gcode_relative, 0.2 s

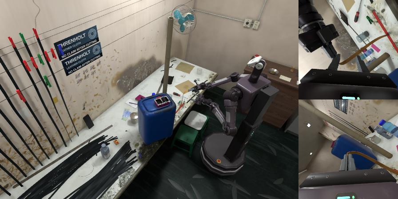R 526 249 327, 4 99 12, 57 8 -82, 2. L 462 248 283, 96 11 -27, -29 57 -77, 50. Base. Camera -554 1501 1706, 60 -40 -69, -55 -84 1

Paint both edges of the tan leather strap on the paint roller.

T1 G91 G1 X-0.5 Y10.8 Z32.6 A-0.1 B2.6 C0.8 S0.0
T2 G91 G1 X-2.2 Y8.0 Z24.8 A10.1 B-9.7 C-1.6 S49.8
